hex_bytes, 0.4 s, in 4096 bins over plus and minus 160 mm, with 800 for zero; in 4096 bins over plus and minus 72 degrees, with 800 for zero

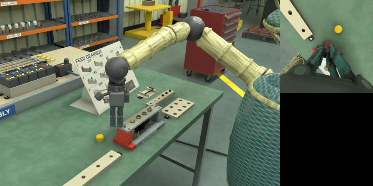R -69 595 956, 0 100 0, -11 0 99, 12. Base. Camera 1527, 2 44 90, 100 -4 0

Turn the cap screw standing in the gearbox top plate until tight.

7AD8B3807803804D5EFFF800800800
